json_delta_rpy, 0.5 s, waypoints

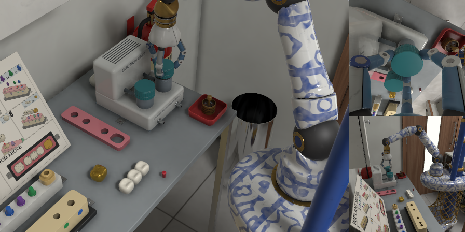R 561 22 141, 0 1 -100, -100 -3 0, 51, tips 0 -34 146, 29 17 146, -29 17 146. Base. Camera -257 815 1024, 50 -52 -69, -70 -72 3

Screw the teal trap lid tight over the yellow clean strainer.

{"arm": {"position": {"x": 0.3, "y": 1.8, "z": -9.6}, "rotation": {"roll": 0.0, "pitch": -0.1, "yaw": 0.0}, "grip": 0.26, "thumb": {"thumb_x": 0.0, "thumb_y": 15.0, "thumb_z": -4.6}, "index": {"index_x": -19.0, "index_y": -11.0, "index_z": -8.0}, "middle": {"middle_x": 20.8, "middle_y": -11.6, "middle_z": -8.7}}, "base": {"forward": -0.1, "left": 0.2, "turn_left": 0.0}}
